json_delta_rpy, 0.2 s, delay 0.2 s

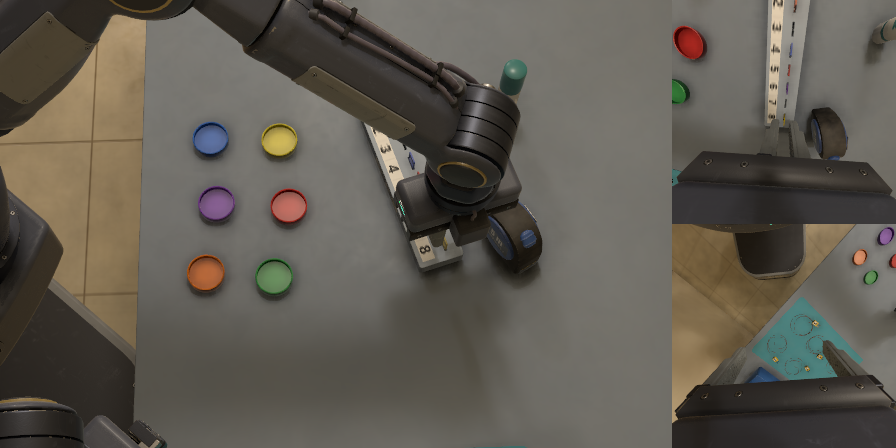R 441 60 1036, 0 0 -100, 0 100 0, 110. L 460 488 816, -1 0 -100, 52 85 0, 14. Camera 634 100 1871, -24 28 -93, 77 64 0

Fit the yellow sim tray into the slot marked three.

{"left": {"position": {"x": 0.4, "y": 0.5, "z": -2.5}}}
